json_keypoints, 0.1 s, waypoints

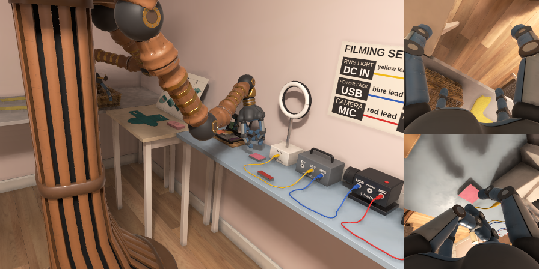R 690 -13 70, 8 -33 -94, 22 -91 34, 0, tips 0 33 117, 32 0 179, 0 -7 152, -32 0 179. L 72 831 107, 0 0 -100, 0 -100 0, 195, tips 0 110 179, 110 0 179, 0 -110 179, -110 0 179. Camera -146 -1084 599, 43 83 -35, 90 -44 5
{"right": {"points": [680.1, 25.7, 182.6, 687.7, -4.2, 66.2, 692.1, -22.5, 72.9], "thumb": [0.0, 33.0, 116.6], "index": [32.2, 0.0, 179.1], "middle": [0.2, -6.8, 151.7], "ring": [-32.2, 0.3, 179.1]}, "left": {"points": [71.9, 830.8, 226.8, 71.7, 723.1, 106.8, 71.6, 938.5, 106.8], "thumb": [0.0, 109.8, 178.8], "index": [109.8, 0.0, 178.8], "middle": [0.0, -109.8, 178.8], "ring": [-109.8, 0.0, 178.8]}}

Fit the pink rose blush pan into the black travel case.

{"right": {"points": [680.4, 2.7, 162.3, 687.0, -28.2, 46.1, 691.3, -47.0, 53.1], "thumb": [0.0, 33.9, 120.8], "index": [32.2, 0.0, 178.8], "middle": [0.1, -14.3, 144.8], "ring": [-32.5, 0.3, 179.8]}, "left": {"points": [72.1, 830.2, 226.6, 72.1, 722.5, 106.5, 72.1, 937.9, 106.6]}}
